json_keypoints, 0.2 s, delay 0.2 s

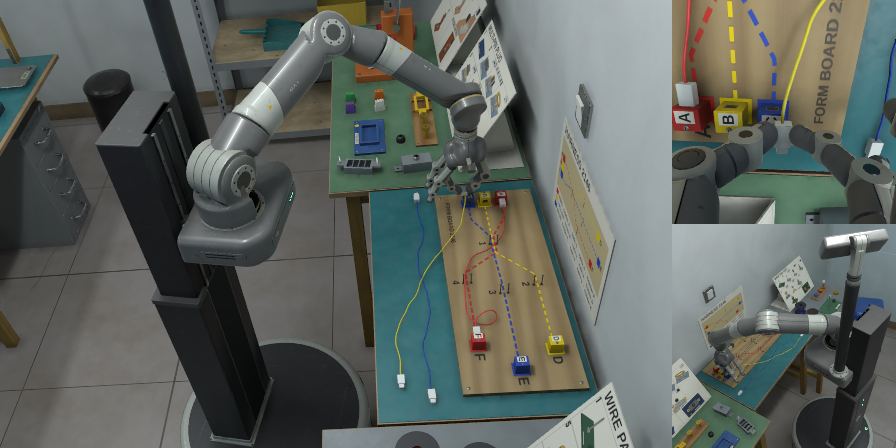R 550 404 879, 0 0 -100, -98 -19 0, 9, tips 0 -18 175, 30 95 176, 0 15 177, -30 95 177. Base. Camera 622 -1048 2130, -22 70 -68, 97 20 -11
{"arm": {"points": [549.6, 404.9, 999.2, 564.0, 407.3, 879.2, 535.3, 401.7, 879.2], "thumb": [0.0, -17.7, 174.8], "index": [30.3, 94.7, 176.1], "middle": [0.0, 14.8, 176.7], "ring": [-30.3, 94.6, 176.6]}, "base": [0.0, 0.0, 0.000]}

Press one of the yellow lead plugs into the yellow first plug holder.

{"arm": {"points": [558.2, 404.5, 989.3, 568.8, 406.6, 869.3, 549.1, 402.8, 869.2], "thumb": [0.0, -5.8, 170.2], "index": [30.3, 94.6, 175.8], "middle": [0.0, -3.8, 168.6], "ring": [-30.3, 94.5, 176.7]}}
